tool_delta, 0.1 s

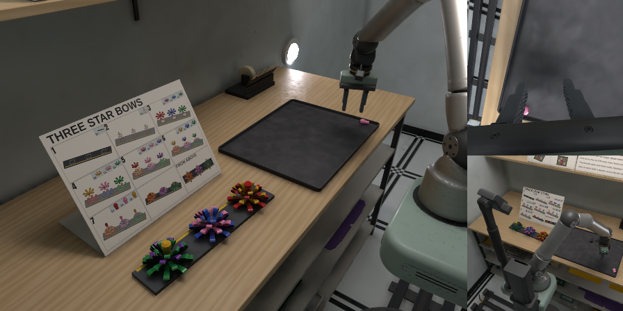R 404 544 1163, 0 100 0, -98 0 22, 45. Camera 1455, 0 53 84, 100 0 0

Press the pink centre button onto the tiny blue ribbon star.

R455473505500500512500
